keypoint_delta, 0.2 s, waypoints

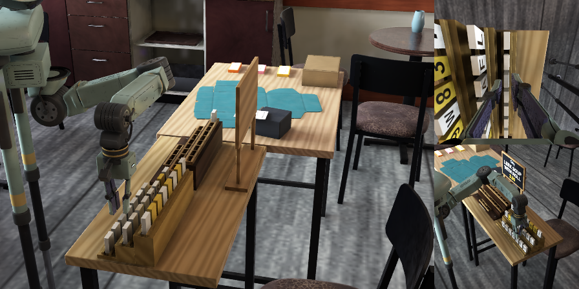R -248 759 1230, 0 100 0, -97 0 23, 19. Base. Camera 852, 0 43 90, 100 0 0

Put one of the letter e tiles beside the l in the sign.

R500508501501500499501500500 B500500500
